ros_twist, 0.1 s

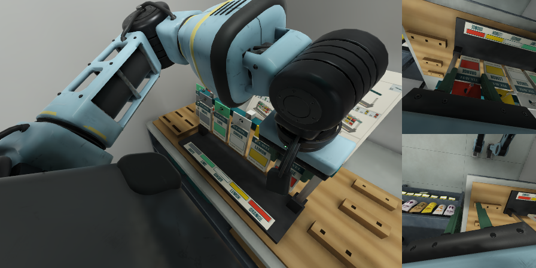R 392 -163 1069, 0 0 -100, -34 94 0, 32. L 437 108 1039, 38 0 -92, 0 100 0, 54. Base. Head 51 41. Camera 174 66 1297, 47 58 -66, 78 -63 0

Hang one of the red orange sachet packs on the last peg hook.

right_twist: {linear: {x: 0.000, y: 0.000, z: 0.000}, angular: {x: 0.00, y: 0.00, z: 0.00}}
right_gripper: {position: 0.032}
left_twist: {linear: {x: 0.000, y: 0.000, z: 0.000}, angular: {x: 0.00, y: 0.00, z: 0.00}}
left_gripper: {position: 0.044}
cmd_vel: {linear: {x: 0.000, y: 0.000}, angular: {z: 0.00}}
head: {pan: 0.00, tilt: 0.00}
